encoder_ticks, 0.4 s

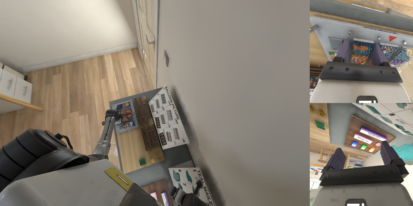R joints -48 -5 0 142 0 -106 1, 74 -211 1077, -20 7 -98, -7 -100 -6, 94. L joints -15 -4 33 86 5 -72 107, 216 394 855, 0 0 -100, 63 77 -1, 58. Torso joints 672. Base. Camera 206 31 1795, 30 20 -93, 56 -83 0
1502,1996,2047,3661,2052,846,2055,94,1882,2003,2419,3026,2103,1231,3261,58,672,0,0,2048

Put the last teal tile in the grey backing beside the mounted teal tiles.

1501,1997,2048,3661,2053,846,2055,94,1837,1980,2391,3130,2098,1181,3230,50,672,0,0,2048
